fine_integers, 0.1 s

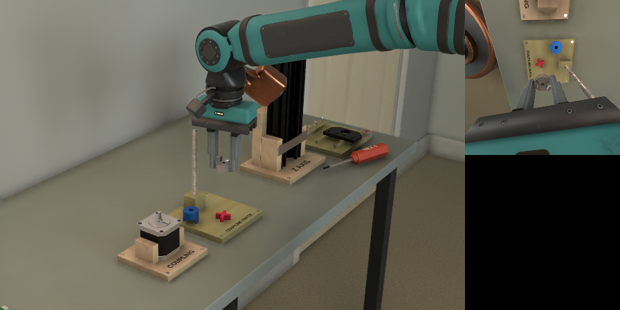R 598 195 885, 1 -1 -100, 80 59 0, 29. Camera -540 871 1476, 78 -48 -40, -51 -86 2
59827,19460,88532,14112,27982,-45,2927

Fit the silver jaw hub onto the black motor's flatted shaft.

57536,25808,88345,16933,26424,48,0
